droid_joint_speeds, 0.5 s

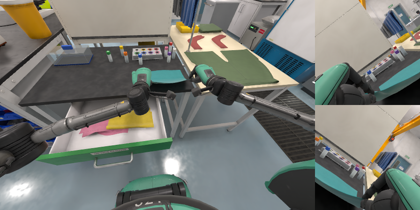R joints 31 75 -38 128 -1 -42 80, 561 -246 919, 60 8 -79, 79 4 61, 0, tips 15 42 125, 16 54 126, 6 45 63, -10 43 56, -22 42 51. L joints 64 27 -76 115 -13 -78 79, 561 -28 921, 62 -9 -78, -78 6 -62, 0, tips 17 -40 126, 20 -53 126, 6 -45 63, -10 -43 56, -22 -42 51. Torso joints 207. Base. Head -8 42. Camera 155 -11 1248, 61 -10 -78, -14 -99 2

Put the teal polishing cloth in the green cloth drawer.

[0.05, 0.01, 0.00, 0.01, 0.12, -0.02, -0.07, 1.00, 0.000, 0.000, 0.000, 0.000, 0.000, 0.000, 0.000, 0.000, 0.000, 0.000, 0.000, 0.000, 0.000, 0.000, 0.000, 0.02, -0.01, 0.03, 0.01, 0.07, -0.02, -0.04, 1.00, 0.000, 0.000, 0.000, 0.000, 0.000, 0.000, 0.000, 0.000, 0.000, 0.000, 0.000, 0.000, 0.000, 0.000, 0.000, 0.000, 0.000, 0.000, 0.000, 0.00, 0.00]
